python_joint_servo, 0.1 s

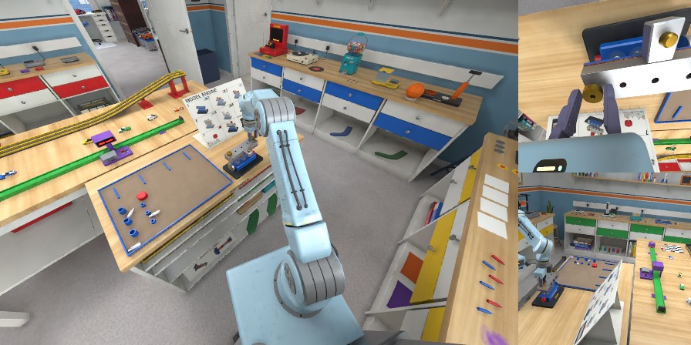R joints 6 53 2 63 -23 76 -55, 711 -62 138, 0 0 -100, -49 87 0, 33. Torso joints 469. Base. Camera 13 157 695, 62 -24 -75, -35 -93 0
arm.servo_j([0.110, 0.918, 0.030, 1.104, -0.396, 1.319, -0.961])
arm.gripper.move(0.033)
torso.move(0.469)
base.move(0.000, 0.000, 0.000)

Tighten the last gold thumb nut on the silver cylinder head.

arm.servo_j([0.174, 0.906, 0.141, 1.139, -0.485, 1.296, -1.378])
